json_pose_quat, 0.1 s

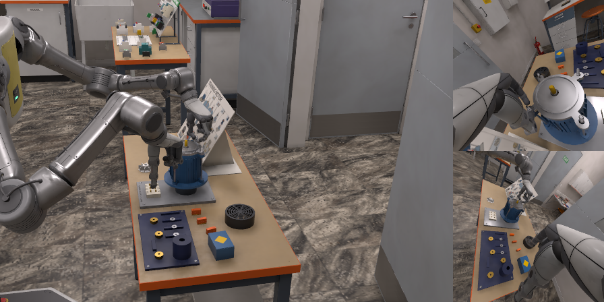R 536 -378 308, 0 0 -100, 63 78 0, 73, tips 9 -10 133, 16 111 135, 7 47 80, -11 44 71. L 707 86 190, -5 -6 -100, -64 77 -1, 7, tips 17 -34 123, 18 -68 124, 7 -46 78, -11 -43 70. Base. Camera 413 -1610 963, 21 88 -43, 98 -22 4
{"right": {"position": [0.536, -0.378, 0.308], "rotation": [0.000, 0.331, 0.944, 0.000], "gripper": 0.073, "thumb": [0.009, -0.010, 0.133], "index": [0.016, 0.111, 0.135], "middle": [0.007, 0.047, 0.080], "ring": [-0.011, 0.044, 0.071]}, "left": {"position": [0.707, 0.086, 0.190], "rotation": [0.035, 0.340, -0.940, 0.019], "gripper": 0.007, "thumb": [0.017, -0.034, 0.123], "index": [0.018, -0.068, 0.124], "middle": [0.007, -0.046, 0.078], "ring": [-0.011, -0.043, 0.070]}, "base": [0.000, 0.000, 0.000]}

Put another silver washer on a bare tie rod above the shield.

{"right": {"position": [0.538, -0.375, 0.302], "gripper": 0.067, "thumb": [0.010, -0.005, 0.134], "index": [0.016, 0.107, 0.136]}, "left": {"position": [0.707, 0.086, 0.196], "thumb": [0.016, -0.034, 0.123], "index": [0.018, -0.068, 0.123], "middle": [0.007, -0.047, 0.080]}}
